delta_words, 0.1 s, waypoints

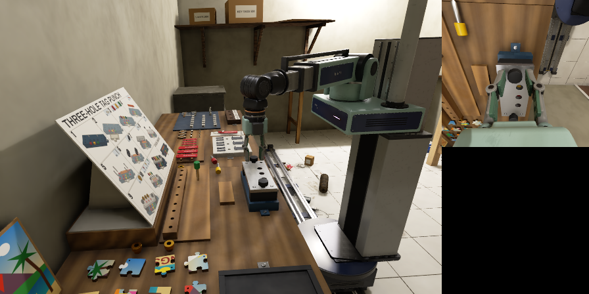R 99 349 776, 0 100 0, 99 0 12, 37. Base. Camera 443, -1 37 93, 100 3 0

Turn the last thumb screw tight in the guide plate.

R left 1 ccw 29 B500500500
